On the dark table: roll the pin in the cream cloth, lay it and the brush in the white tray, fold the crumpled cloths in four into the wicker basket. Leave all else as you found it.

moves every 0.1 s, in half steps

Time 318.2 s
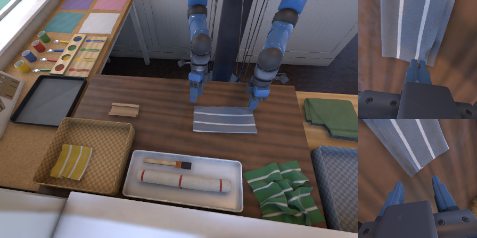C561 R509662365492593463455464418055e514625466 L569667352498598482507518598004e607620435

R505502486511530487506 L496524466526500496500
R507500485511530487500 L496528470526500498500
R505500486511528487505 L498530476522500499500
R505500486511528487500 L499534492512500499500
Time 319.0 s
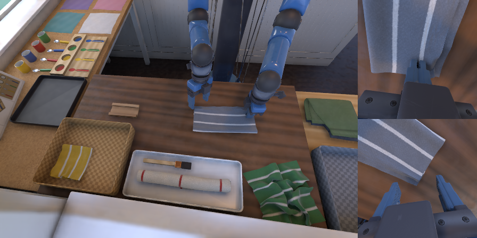C561 R512663359497598481418487444070e514622449 L569678350500600500507500600004e603614422

R505498488508532493500
R507500487508532495500
R507500489510532495500
R505498488508532495500
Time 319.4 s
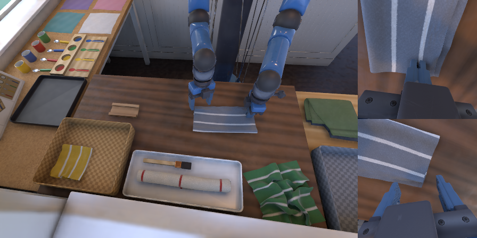C561 R513663356497599489406493466070e515619442 L569678350500600500507500600004e603615422

R505498488508532495500
R507500489508532495500
R507500487508532495500
R507500489510532495500
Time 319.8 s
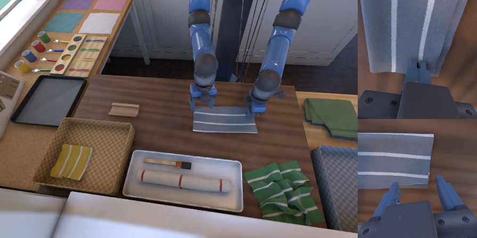C561 R514663353498600495401498490070e515616436 L569678350500600500507500600004e603615422

R505498490508532495500
R505498490506526498500
R504500494504518498500
R502498498502508498500
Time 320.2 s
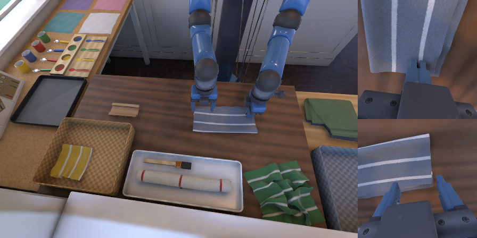C561 R515663351500600500400500507070e515614431 L569678350500600500507500600004e603615422

hold
R500500500500500500500
R500500500
hold
L500500504
L501500510
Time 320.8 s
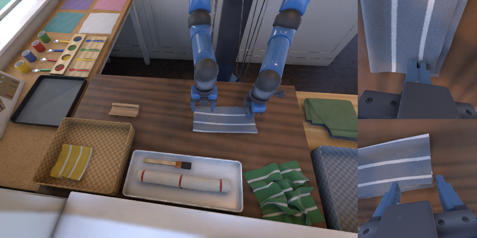C561 R515663351500600500400500507070e515614431 L569678350500600500507500600004e603615423

L503500516
L503500522
L503500522
L503500522
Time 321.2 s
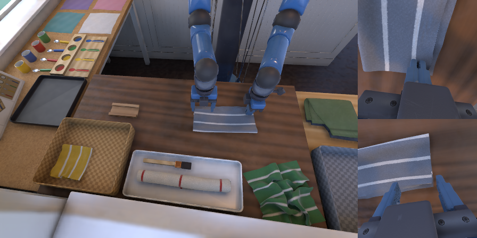C561 R515663351500600500400500507070e515614431 L570678354500600500507500600004e604617426

L503500522
L503500520
L503502522
L503500520
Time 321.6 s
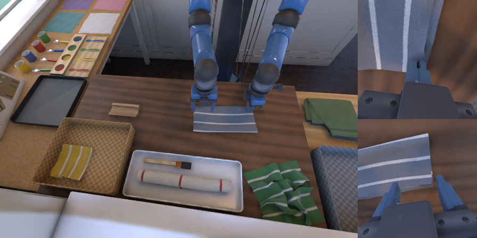C561 R515663351500600500400500507070e515614431 L570678359500600500507500600004e606619431

L503500518
L501500512
L500500506
hold
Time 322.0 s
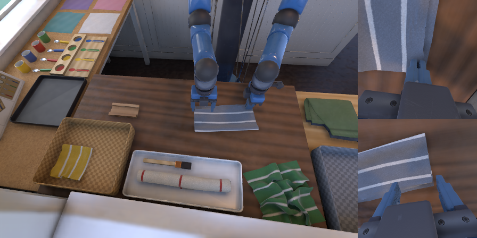C561 R515663351500600500400500507070e515614431 L571678362500600500507500600004e607620433

hold
R512502495 L502486504
R528504492 L504470504500500498500
R543506489 L512456501
